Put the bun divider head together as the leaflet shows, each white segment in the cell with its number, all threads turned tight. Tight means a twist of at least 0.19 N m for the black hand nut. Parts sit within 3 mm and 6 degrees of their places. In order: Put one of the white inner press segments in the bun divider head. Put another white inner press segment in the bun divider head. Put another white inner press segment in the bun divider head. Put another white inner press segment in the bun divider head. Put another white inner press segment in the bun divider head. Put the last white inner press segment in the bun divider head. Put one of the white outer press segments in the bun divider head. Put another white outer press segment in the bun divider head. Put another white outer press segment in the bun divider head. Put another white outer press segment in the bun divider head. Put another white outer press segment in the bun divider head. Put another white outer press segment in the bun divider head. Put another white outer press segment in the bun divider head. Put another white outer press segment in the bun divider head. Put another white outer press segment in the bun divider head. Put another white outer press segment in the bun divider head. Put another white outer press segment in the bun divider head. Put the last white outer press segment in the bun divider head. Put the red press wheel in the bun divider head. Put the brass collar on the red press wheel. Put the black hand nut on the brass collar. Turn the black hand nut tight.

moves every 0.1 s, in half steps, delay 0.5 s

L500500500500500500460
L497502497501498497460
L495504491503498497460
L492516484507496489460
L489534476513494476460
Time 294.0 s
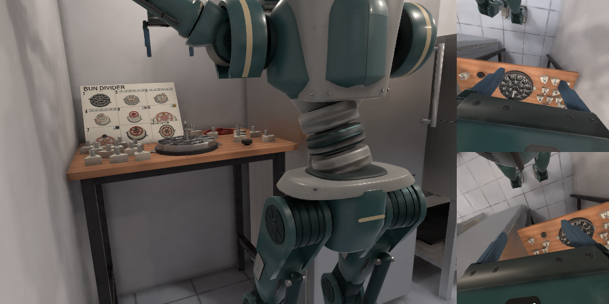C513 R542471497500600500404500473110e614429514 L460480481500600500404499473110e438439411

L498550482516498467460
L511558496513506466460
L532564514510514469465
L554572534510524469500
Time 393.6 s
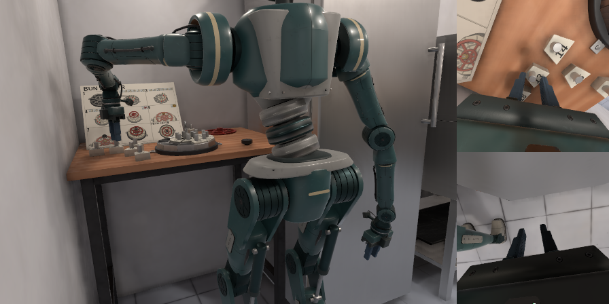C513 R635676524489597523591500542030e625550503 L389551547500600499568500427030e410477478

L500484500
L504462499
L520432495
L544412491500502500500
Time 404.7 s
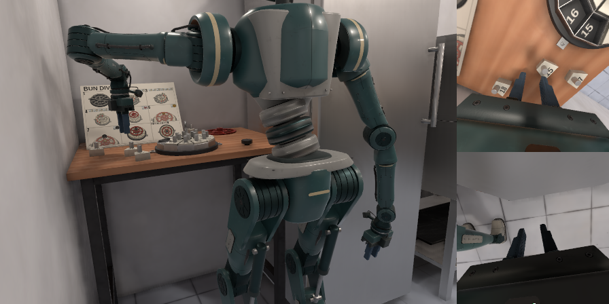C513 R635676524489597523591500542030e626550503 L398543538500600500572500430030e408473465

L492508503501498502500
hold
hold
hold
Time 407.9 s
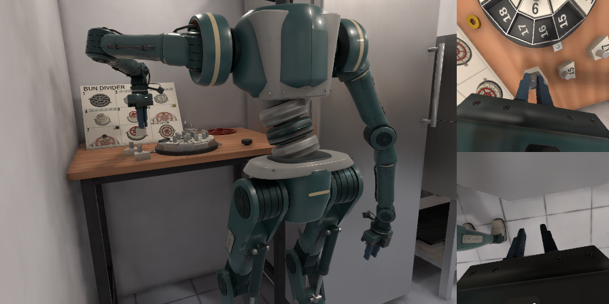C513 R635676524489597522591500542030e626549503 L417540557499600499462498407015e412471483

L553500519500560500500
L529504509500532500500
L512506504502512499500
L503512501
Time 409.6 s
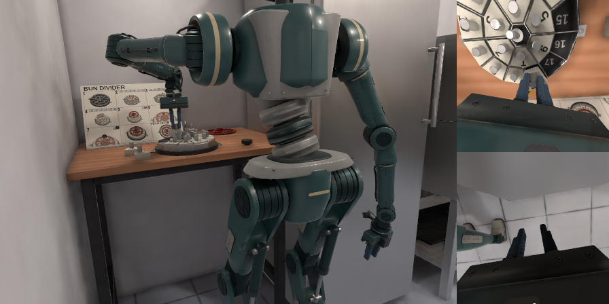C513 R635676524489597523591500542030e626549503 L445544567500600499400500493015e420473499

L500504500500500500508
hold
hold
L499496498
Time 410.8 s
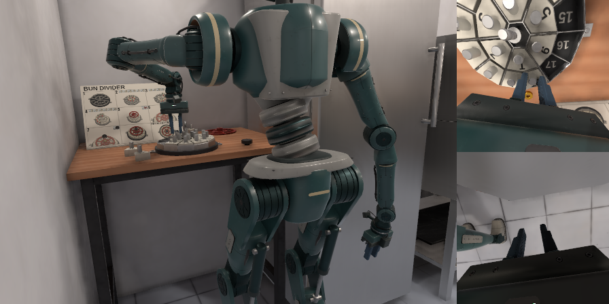C513 R635676524489597523591500542030e626549503 L445548567499600499400499493023e420475499

L410500419498418501500
L410500419498416501500
L417504425500420500500
L423508432500428500500
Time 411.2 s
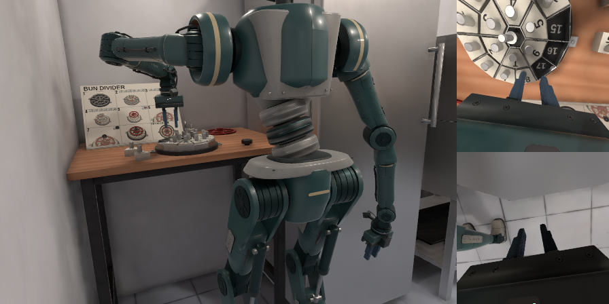C513 R635676524489597522591500542030e625550503 L439543562499600500404499474030e416473492

L445512453498452501500
L472518474498474501500
L488514491500488500500
L495506498500496500500
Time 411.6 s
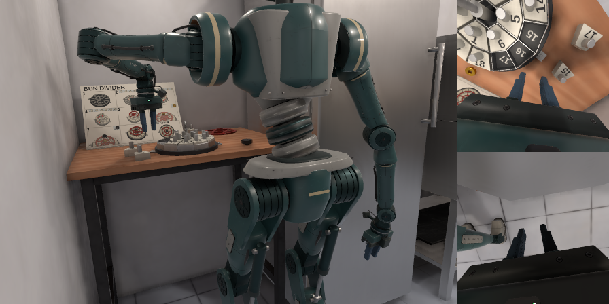C513 R635676524489597523591500542030e626550503 L420543544499600500437499423030e409473472

hold
hold
L502508499
L502516499
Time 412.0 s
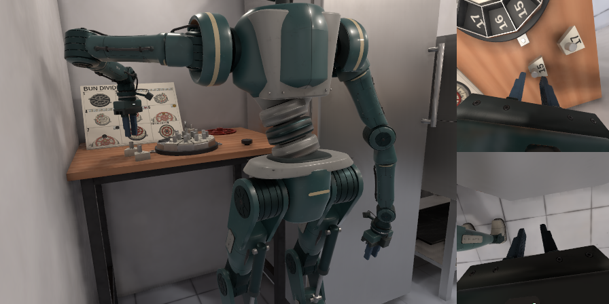C513 R635676524489597523591500542030e626550503 L408546534500600499471499404030e407475461

L500528500
L498536501501500502500
L500534500
L500524500502500499480
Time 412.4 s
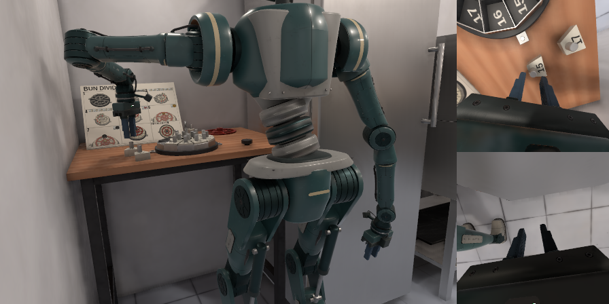C513 R635676524489597522591500542030e626550503 L408546534500600499473499404030e407476460

L500512500
L500504500500500500500
hold
hold
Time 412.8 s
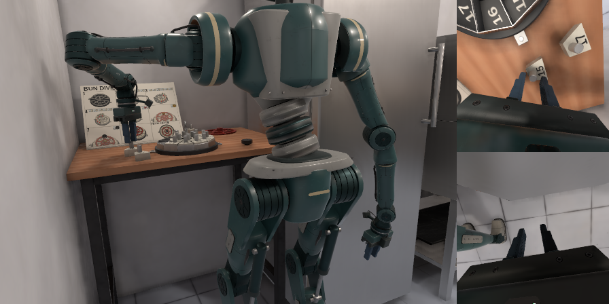C513 R635676524489597522591500542030e626550503 L408552533499600499472499404030e407477461

hold
L502496499
L509482501500508500490e500488500
L520464503500522500500
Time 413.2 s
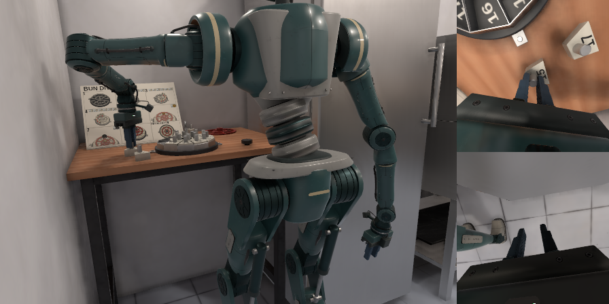C513 R635676524489597523591500542030e626550503 L408555533500600500472500404016e407478462

L548440509500548500500
L570426512500572500500
L586444514498588501500
L590474515498594501500
L588494514500592500500e507484538
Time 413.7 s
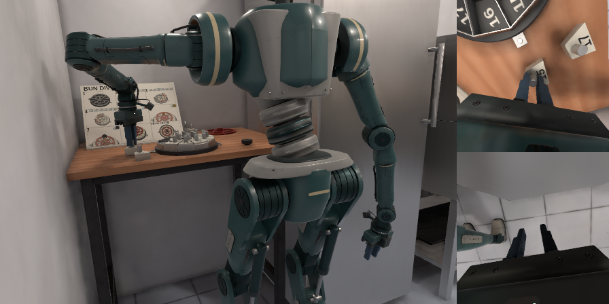C513 R635676524489597522591500542030e625550503 L408554534499600500470500405015e407477462

L583500513499586498500e508484542
L561502510499562498500e505498532
L534508507500536500500e503502520
L513514502500516500500
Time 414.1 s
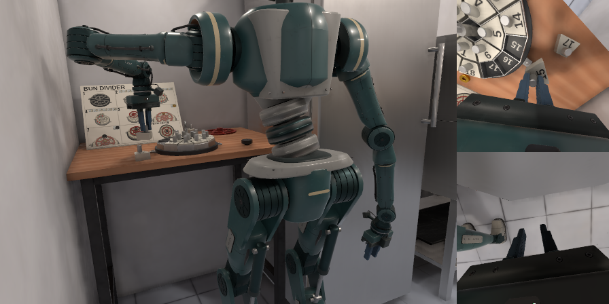C513 R635676524489597523591500542030e625550503 L425540536498600500422499437015e407473463

L504516499
L502512499
L500506500
hold
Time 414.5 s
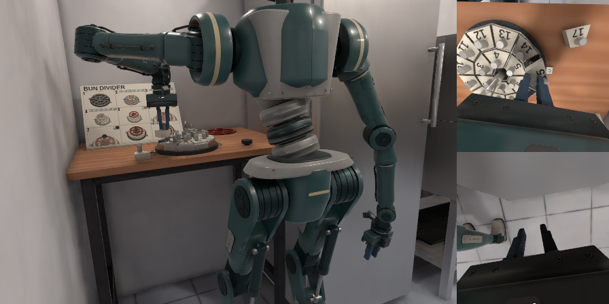C513 R635676524489597522591500542030e626550503 L439540539499600500401499485015e409471471

hold
L501504502500498500500
L501508502499496498500
L501518502
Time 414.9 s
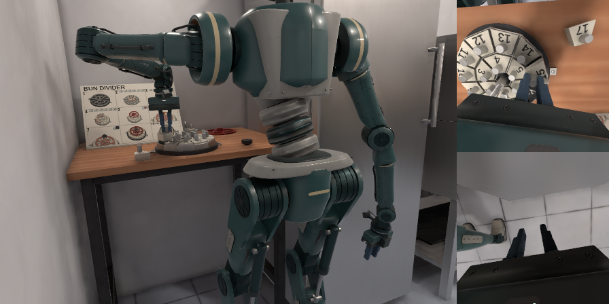C513 R635676524489597522591500542030e625550503 L441543539499600500400499492015e409472473

L501528502500498500500
L500532500
L500530500
L500520500
L500510500500500500510
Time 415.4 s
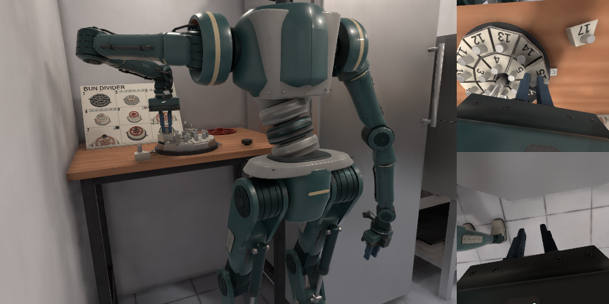C513 R635676524489597522591500542030e625550503 L441545539499600500400499490015e409473473

L500506500500500500508
hold
hold
L500498500
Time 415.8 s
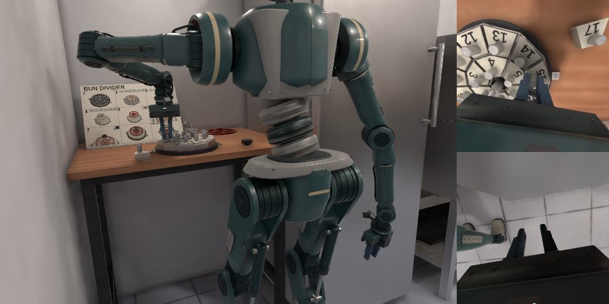C513 R635676524489597523591500542030e625550503 L441550539499600499401499489015e409475475

L500486500
L501474496
L501472474497498499500
L499480448493494498500
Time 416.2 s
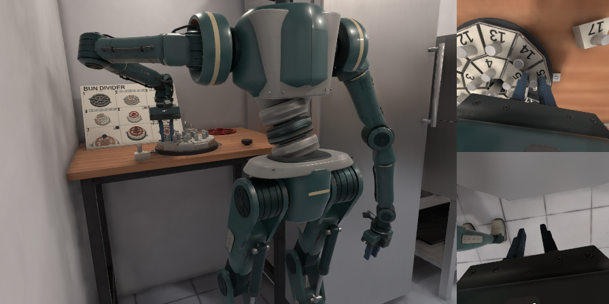C513 R635676524489597523591500542030e625550503 L441552539499600500401499489023e409475475

L483490417487488498500
L462496399482484498500
L430500410482484496500
L410500438482486496500
